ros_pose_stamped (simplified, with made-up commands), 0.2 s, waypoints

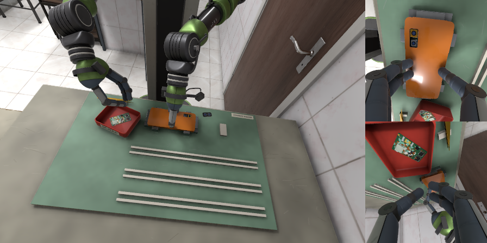R 438 -92 954, 8 63 -78, -96 26 11, 8, tips 0 -13 145, 12 12 147, -12 12 147. L 435 66 890, -1 0 -100, 100 -3 -1, 44, tips 0 31 145, 12 -32 147, -12 -30 147. Base. Camera 797 59 1388, -57 7 -82, -6 99 13
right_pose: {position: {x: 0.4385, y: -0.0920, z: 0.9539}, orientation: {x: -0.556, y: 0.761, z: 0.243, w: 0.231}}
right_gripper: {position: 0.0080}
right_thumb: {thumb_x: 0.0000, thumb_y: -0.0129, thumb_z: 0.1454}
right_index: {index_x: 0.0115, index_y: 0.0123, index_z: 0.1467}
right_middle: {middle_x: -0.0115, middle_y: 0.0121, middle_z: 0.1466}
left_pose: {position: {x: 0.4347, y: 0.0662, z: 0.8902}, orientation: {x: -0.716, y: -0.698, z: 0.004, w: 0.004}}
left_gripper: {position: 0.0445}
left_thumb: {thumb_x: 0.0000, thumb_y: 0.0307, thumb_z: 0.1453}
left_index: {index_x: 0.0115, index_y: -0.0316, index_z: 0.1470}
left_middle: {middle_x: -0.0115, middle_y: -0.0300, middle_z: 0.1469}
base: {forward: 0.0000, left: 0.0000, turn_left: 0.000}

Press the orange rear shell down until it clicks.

right_pose: {position: {x: 0.4404, y: -0.0921, z: 0.9534}, orientation: {x: -0.556, y: 0.761, z: 0.243, w: 0.230}}
right_gripper: {position: 0.0082}
right_thumb: {thumb_x: 0.0000, thumb_y: -0.0132, thumb_z: 0.1453}
right_index: {index_x: 0.0115, index_y: 0.0126, index_z: 0.1474}
right_middle: {middle_x: -0.0115, middle_y: 0.0124, middle_z: 0.1465}
left_pose: {position: {x: 0.4321, y: 0.0666, z: 0.8873}, orientation: {x: -0.717, y: -0.697, z: 0.017, w: 0.016}}
left_gripper: {position: 0.0219}
left_thumb: {thumb_x: 0.0000, thumb_y: 0.0191, thumb_z: 0.1458}
left_index: {index_x: 0.0115, index_y: -0.0185, index_z: 0.1468}
left_middle: {middle_x: -0.0115, middle_y: -0.0171, middle_z: 0.1466}
base: {forward: 0.0000, left: 0.0001, turn_left: 0.000}
